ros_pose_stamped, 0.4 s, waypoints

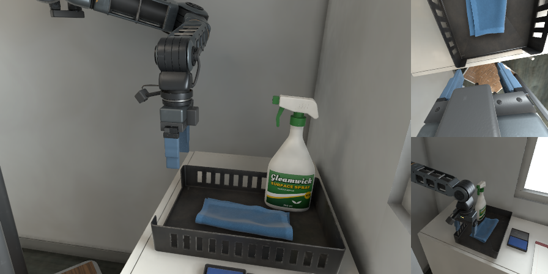R 473 -394 129, 1 -1 -100, -71 -70 0, 80. Camera 167 -933 410, 54 76 -36, 82 -57 2
pose: {position: {x: 0.4732, y: -0.3941, z: 0.1285}, orientation: {x: 0.923, y: -0.385, z: 0.004, w: 0.002}}
gripper: {position: 0.0803}

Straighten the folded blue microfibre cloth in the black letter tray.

pose: {position: {x: 0.4797, y: -0.4085, z: 0.1172}, orientation: {x: 0.918, y: -0.397, z: 0.001, w: 0.014}}
gripper: {position: 0.0773}
